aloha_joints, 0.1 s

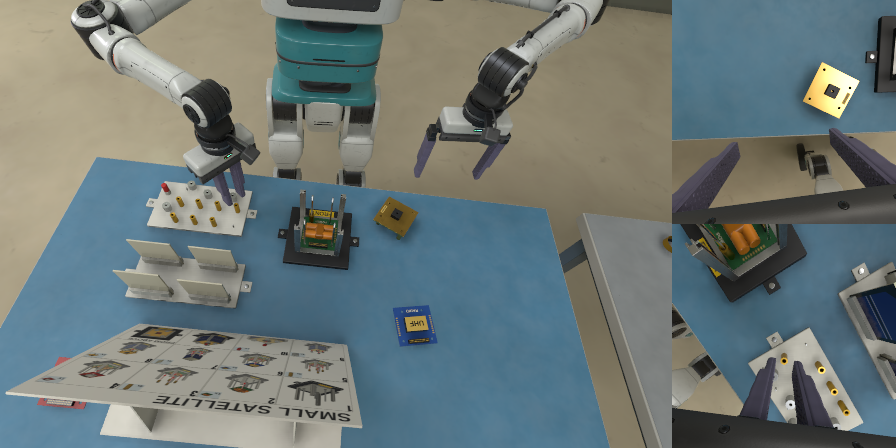R joints 80 43 -81 96 -97 93 7, 487 -215 927, 0 0 -100, 70 -71 0, 24. L joints 109 54 -108 105 100 -85 49, 449 269 989, 0 0 -100, 0 -100 0, 128. Torso joints 388. Base. Camera 959 -50 1603, -51 8 -86, 2 100 8
[1.900, 0.950, -1.881, 1.840, 1.744, -1.483, 0.854, 1.00, 1.392, 0.753, -1.408, 1.672, -1.695, 1.620, 0.125, 0.19, 0.388, 0.000, 0.000, 0.000]

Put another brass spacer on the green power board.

[1.901, 0.949, -1.881, 1.841, 1.744, -1.484, 0.855, 1.00, 1.382, 0.758, -1.412, 1.674, -1.702, 1.610, 0.119, 0.19, 0.388, 0.000, 0.000, 0.000]
